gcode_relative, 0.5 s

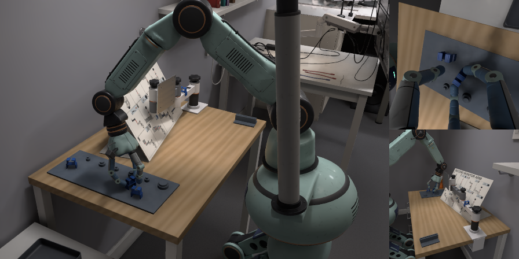R 359 223 823, -36 9 -93, 91 -20 -37, 42, tips 0 -29 146, 25 14 146, -25 15 146. Base. Camera -214 1012 1529, 37 -79 -48, -89 -45 5

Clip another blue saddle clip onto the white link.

G91 G1 X0.0 Y0.0 Z0.0 A0.0 B0.0 C0.0 S29.3
M100 (thumb) 0.0 7.7 0.0
M100 (index) -6.3 -4.0 0.1
M100 (middle) 5.0 -3.2 0.1
